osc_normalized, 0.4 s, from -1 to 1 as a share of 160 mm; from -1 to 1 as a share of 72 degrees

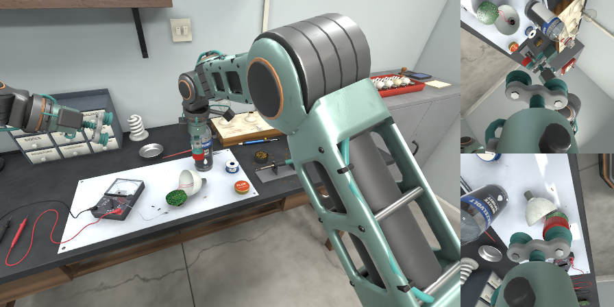R 650 -117 195, 13 6 -99, -98 13 -12, 0. L 626 86 308, 26 -78 -57, 55 -37 75, 40. Camera 132 -30 550, 75 -28 -59, -35 -94 0

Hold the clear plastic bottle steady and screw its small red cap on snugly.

[-0.340, -0.121, 0.265, -0.073, 0.029, 0.513, 1.00, 0.357, -0.353, -0.408, -0.186, -0.218, -0.079, -1.00]
